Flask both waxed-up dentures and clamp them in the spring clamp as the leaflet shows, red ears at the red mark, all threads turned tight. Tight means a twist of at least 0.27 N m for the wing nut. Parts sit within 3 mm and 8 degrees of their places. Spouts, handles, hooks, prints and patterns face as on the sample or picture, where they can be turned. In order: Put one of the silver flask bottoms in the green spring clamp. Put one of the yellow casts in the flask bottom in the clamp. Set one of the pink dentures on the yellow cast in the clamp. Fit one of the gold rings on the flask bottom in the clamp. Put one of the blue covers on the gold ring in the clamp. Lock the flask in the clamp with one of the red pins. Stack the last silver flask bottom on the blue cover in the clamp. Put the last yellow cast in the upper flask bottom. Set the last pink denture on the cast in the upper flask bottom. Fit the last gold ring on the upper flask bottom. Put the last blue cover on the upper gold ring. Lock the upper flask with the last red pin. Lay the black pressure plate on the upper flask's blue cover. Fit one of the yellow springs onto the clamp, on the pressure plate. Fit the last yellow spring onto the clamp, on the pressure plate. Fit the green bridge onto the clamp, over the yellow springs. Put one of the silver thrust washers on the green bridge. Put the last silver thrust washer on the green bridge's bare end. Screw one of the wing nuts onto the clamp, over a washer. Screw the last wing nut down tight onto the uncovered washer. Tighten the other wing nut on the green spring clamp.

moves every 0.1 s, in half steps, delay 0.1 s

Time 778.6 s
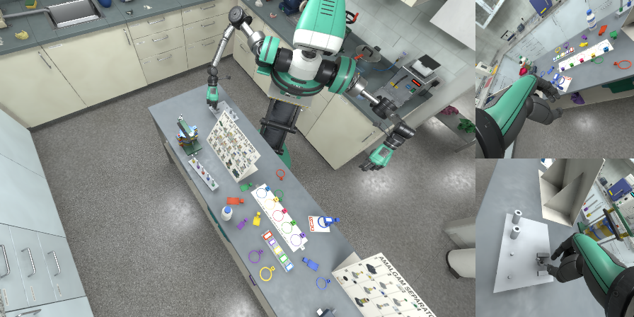C562 R492790502500600500509500400004t515533624i516561626m506543574r490540566l479539560e521688580 L679724370500600500562500578018t515469624i523436625m506437625r490460566l478461559e727715454

R496528500
R496532500
R498526500
R500514502
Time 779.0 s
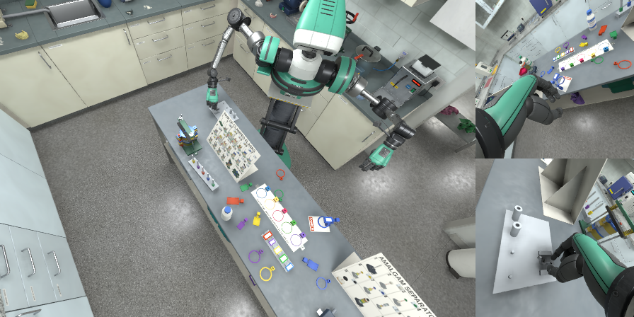C562 R491795502500600500509500400004t515533624i516561626m506543574r490540566l479539560e519691579 L679724370500600500562500578018t515469624i523436625m506437625r490460566l478461559e727715454

hold
hold
Rt500502501i500496500
Rt500504501i500494500
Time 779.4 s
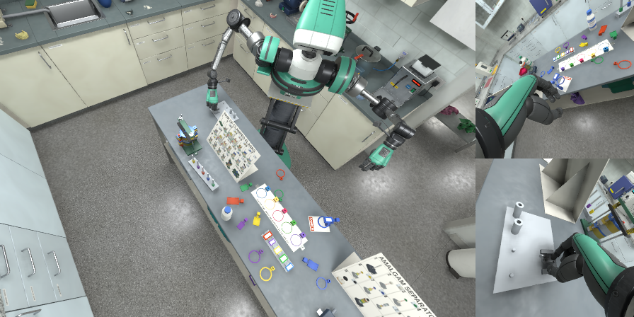C562 R491797502500600500509500400004t515533624i516561626m506543574r490540566l479539560e518692579 L679724370500600500562500578018t515469624i523436625m506437625r490460566l478461559e727715454

Rt500505500i501494500
Rt500506500i501494500
Rt500506500i501495500
Rt500502499i500497499
